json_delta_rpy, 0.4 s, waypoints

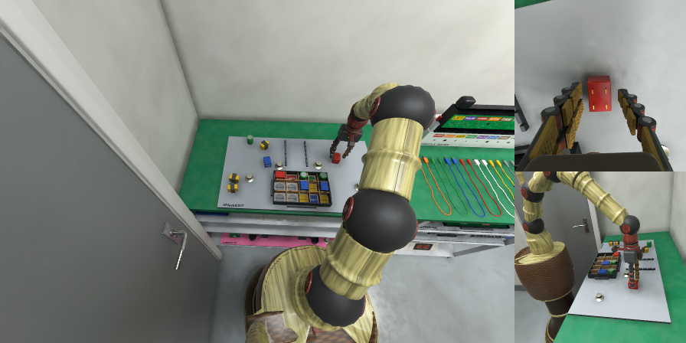R 608 -337 915, 0 0 -100, -36 -93 0, 52. Base. Camera 49 175 1736, 53 -9 -84, -16 -99 0

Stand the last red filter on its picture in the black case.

{"arm": {"position": {"x": -0.8, "y": 0.8, "z": -2.2}, "rotation": {"roll": 0.1, "pitch": 0.1, "yaw": 0.0}, "grip": 0.21}, "base": {"forward": 0.0, "left": -0.1, "turn_left": 0.0}}
